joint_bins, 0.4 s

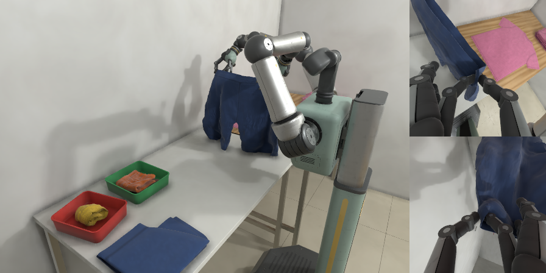R joints 141 35 -133 66 -32 63 -24, 694 -202 438, 31 67 -67, -94 9 -34, 0, tips 0 -5 144, 23 77 145, 0 8 149, -23 80 144. L joints 149 5 -78 106 -67 20 -87, 349 -197 435, 47 -48 -74, -55 -82 18, 0, tips 0 9 146, 23 -78 145, 0 -8 149, -23 -86 142. Torso joints 618. Base. Camera -180 1178 764, 52 -75 -41, -82 -57 0

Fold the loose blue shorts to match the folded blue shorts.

118 126 138 146 127 106 137 0 128 128 128 128 128 128 128 128 128 128 128 128 110 145 128 148 128 137 135 0 128 128 128 128 128 128 128 128 128 128 128 128 128 128 128 128
